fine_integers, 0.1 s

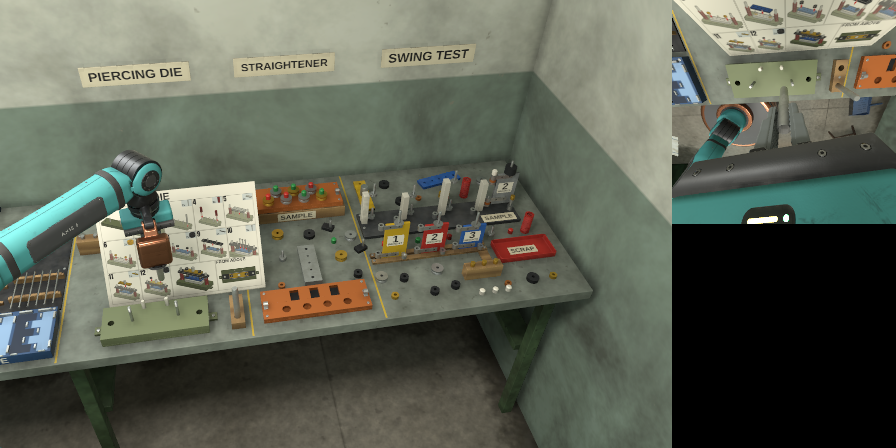R 445 -350 263, 0 -1 -100, 25 -97 1, 15. Base. Camera -654 -612 1300, 74 -12 -67, -13 -99 3
44486,-35016,26263,31073,3914,-24,1539,0,0,0

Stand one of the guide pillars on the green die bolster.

43356,-28098,26850,31294,3112,3,0,4,-2,1
